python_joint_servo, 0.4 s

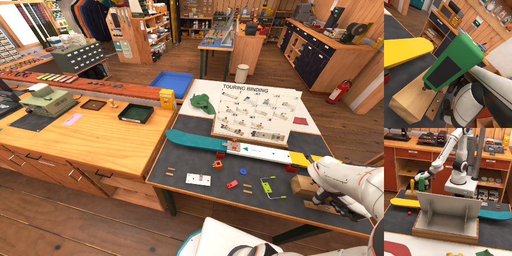R joints 24 -5 140 -75 43 89, 396 -277 56, -6 -8 -100, 25 -97 6, 8, tips 25 46 155, 25 88 157, 9 62 106, -14 57 93, -30 55 84. Torso joints 472. Base. Camera 17 184 700, 66 25 -70, 36 -93 0
arm.servo_j([0.423, -0.083, 2.451, -1.303, 0.759, 1.552])
arm.gripper.move(0.008)
arm.move_thumb(0.025, 0.046, 0.155)
arm.move_index(0.025, 0.088, 0.157)
arm.move_middle(0.009, 0.062, 0.106)
arm.move_ring(-0.014, 0.057, 0.093)
arm.move_little(-0.030, 0.055, 0.084)
torso.move(0.472)
base.move(0.000, 0.000, 0.000)

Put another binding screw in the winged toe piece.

arm.servo_j([0.415, -0.037, 2.467, -1.406, 0.739, 1.690])
arm.move_middle(0.009, 0.062, 0.105)
